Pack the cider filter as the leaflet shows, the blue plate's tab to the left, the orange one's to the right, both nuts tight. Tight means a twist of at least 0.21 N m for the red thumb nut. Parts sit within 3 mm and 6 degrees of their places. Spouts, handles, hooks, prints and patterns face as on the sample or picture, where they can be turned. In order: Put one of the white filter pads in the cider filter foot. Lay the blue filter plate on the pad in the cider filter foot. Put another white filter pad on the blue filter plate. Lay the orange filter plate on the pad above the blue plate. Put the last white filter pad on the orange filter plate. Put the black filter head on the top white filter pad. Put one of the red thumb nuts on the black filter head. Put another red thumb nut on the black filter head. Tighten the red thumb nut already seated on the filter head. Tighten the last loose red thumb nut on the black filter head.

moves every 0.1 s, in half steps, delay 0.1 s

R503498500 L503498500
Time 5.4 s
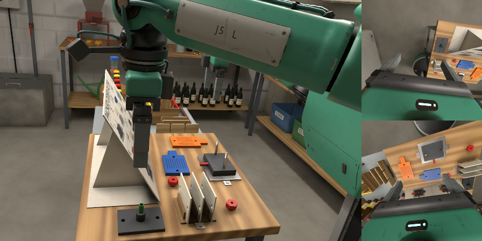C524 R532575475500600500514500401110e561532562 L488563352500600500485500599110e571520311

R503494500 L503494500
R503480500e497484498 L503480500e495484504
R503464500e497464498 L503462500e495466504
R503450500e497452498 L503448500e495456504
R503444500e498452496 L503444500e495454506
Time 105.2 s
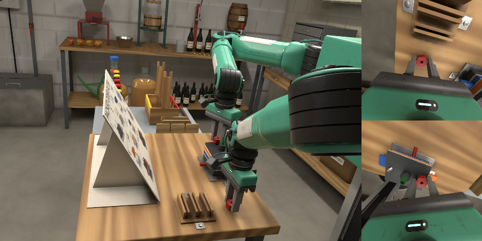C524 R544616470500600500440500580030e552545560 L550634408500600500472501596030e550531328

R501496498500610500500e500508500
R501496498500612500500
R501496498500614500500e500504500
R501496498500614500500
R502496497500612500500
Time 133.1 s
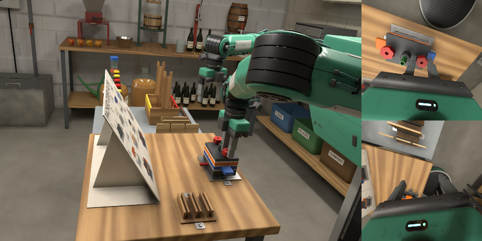C524 R539597524500600500580500560090e605542589 L550615448500600501524501403030e544525362

L501498496497612498500e499508502
L500498497497612498500
L500498497497612498500e498510503
L500498497498606499500
L500498497498596499500e499506502
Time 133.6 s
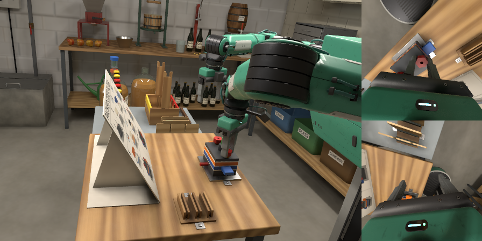C524 R539597524500600500580500560090e605543589 L549615448500600500431500428030e543528361

L501498498498560499500
hold
hold
L501496498500500500500
L501496498500500500510
L501496498500500500508
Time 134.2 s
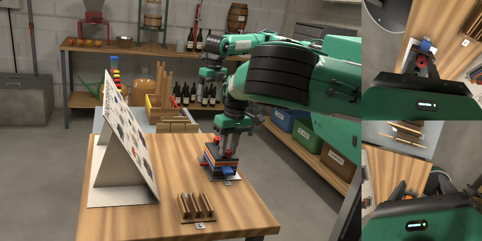C524 R539597524500600500580500560090e605542589 L549615448500600500410500457030e543529361

hold
hold
L504498498500498500500
L503488500500484500500
L503478500500464500500
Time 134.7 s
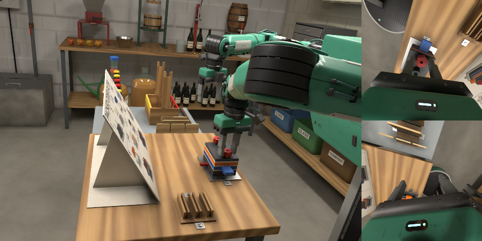C524 R539597524500600500580500560090e605542589 L549615448500600500410500456038e543529361

L501482498499432502500e502486504
L502492497500402503500e502486507
L503498500500390503500e502486507
L501498498500388503500
L501498498500386503500e501492506
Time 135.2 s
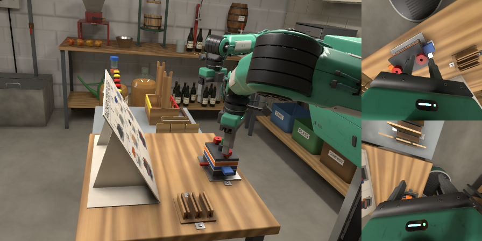C524 R539597524500600500580500560090e605543589 L549612448500600500465500406038e544525361

L502498497500386503500e502484507
L504498498502388501500
L503498500502386501500e502488507
L503498500499386502500
L501498498499386502500e503484512
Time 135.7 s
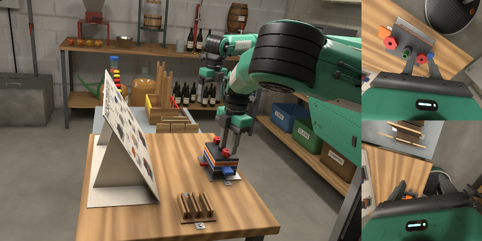C524 R539597524500600500580500560090e605543589 L549612448500600500563500422038e544521362

L501498498500388503500
L501498498500388503500e504482508
L504500498502386501500
L502498497500388503500e504480511
L502498497500388503500
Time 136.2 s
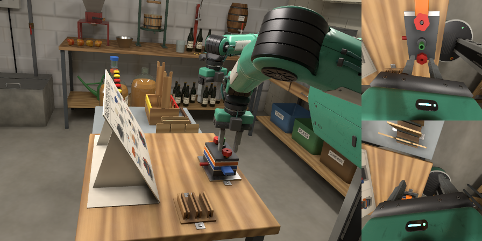C524 R539597524500600500580500560090e605543589 L549612448500600500599500513038e545517365

L503498500500386503500e506478515
L503498500502388501500
L501498498502388501500e508476516
L501498498502386501500
L501498498500386503500e509476522
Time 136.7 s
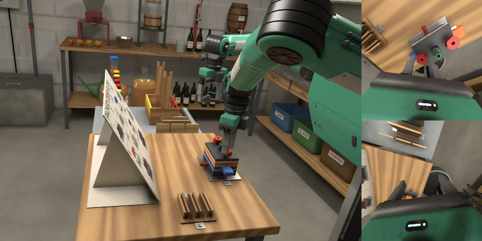C524 R539597524500600500580500560090e605543589 L549612448500600500540500592038e547510368

L501498498499386502500e512470521
L501498498502388501500
L503498500502386501500
L504500498502392501500e514472525
L502510497500416503500
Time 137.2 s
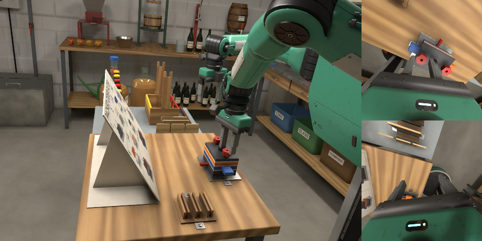C524 R539597524500600500580500560090e605543589 L549612448501600500442501582038e550503372

L503520500499446502500
L503516500500474500500
hold
hold
L502498497500500500462
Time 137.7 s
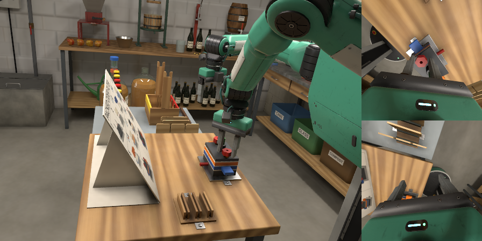C524 R539597524500600500580500560090e605543589 L549615448501600500418501557038e552500377

hold
hold
hold
L503498500500506500500
L503498500500540500500
L503498500500578500500e488524483
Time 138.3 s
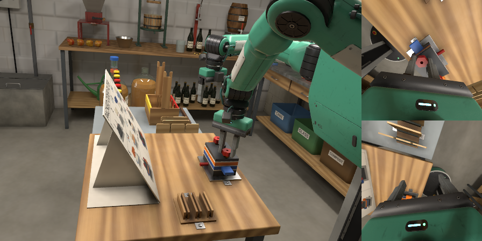C524 R539597524500600500580500560090e605543589 L549615448501600500419501558030e552501377

L503498500500600500500
L504498498500608497500e485534479
L504498498500610497500
L504498498500610497500e486536482
L504498498498610496500
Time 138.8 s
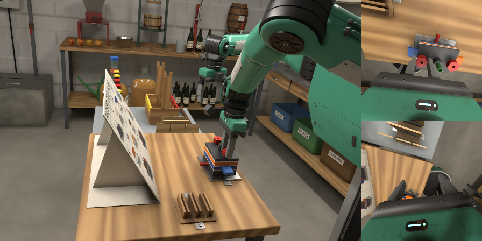C524 R539597524500600500580500560090e605543589 L549615448499600500491500600030e549507371

L504498498498612496500e490530487
L505498496498612496500
L504498495497612498500e492526491
L504498495497612498500
L504498495498612499500e495522494
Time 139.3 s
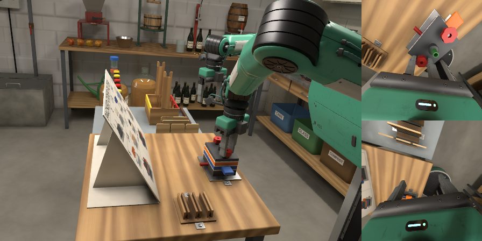C524 R539597524500600500580500560090e605543589 L549615448500600500579500561030e546514367

L504498495498612499500
L504498495497610498500e495520494
L504498495497612498500e495518496
L502498494498612496500
L502498494498610496500e496518495
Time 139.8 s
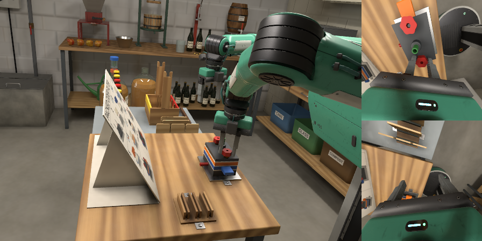C524 R539597524500600500580500560090e605543589 L549615448499600500594501465030e545519365

L501498496498610496500
L501498496497612498500e497514498
L501498496497612498500
L501498496497612498500e497512500
L501498496497610498500
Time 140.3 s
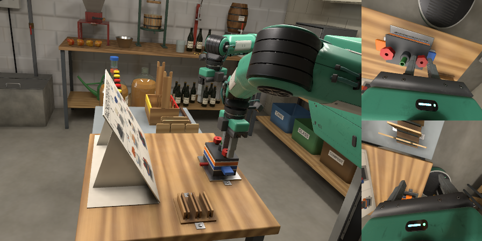C524 R539597524500600500580500560090e605543589 L549615448500600501520501402030e544524363

L501498496497612498500e499508502
L500498497498614499500
L501498498498610499500
L502498497498598499500e498510503
L502498497500564500500
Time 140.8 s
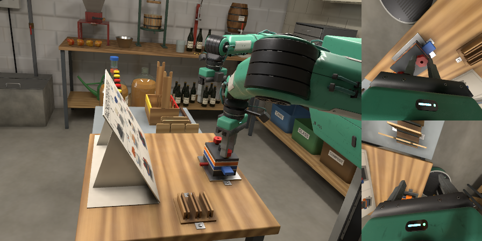C524 R539597524500600500580500560090e605543589 L549615448501600500430500428032e543527361

hold
hold
hold
L502498497499502502510
L502498497499502502508
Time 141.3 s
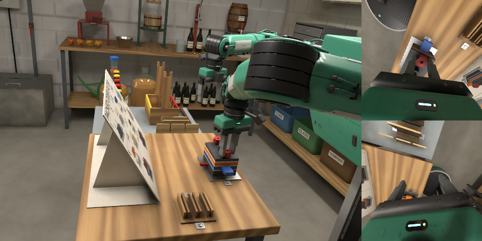C524 R539597524500600500580500560090e605542589 L549615448500600500413500450030e543527361

hold
hold
L503492500
L503482500
L502462497
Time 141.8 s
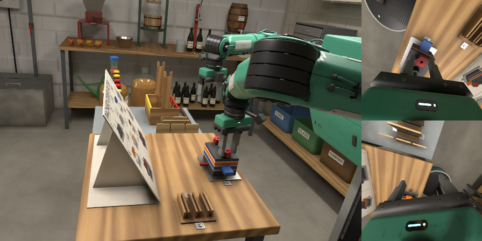C524 R539597524500600500580500560090e605542589 L549614448500600500413500451038e543527362

L504438495e507468490
L506418485501500498540e513452480
L511410471501500498540
L512420464500500500540
L510442470500500500520
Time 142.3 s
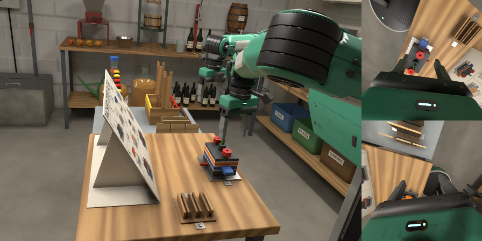C524 R539597524500600500580500560090e605543589 L550596444500600500413500451078e546517356

L506466482
L504486491498500499500
hold
hold
hold
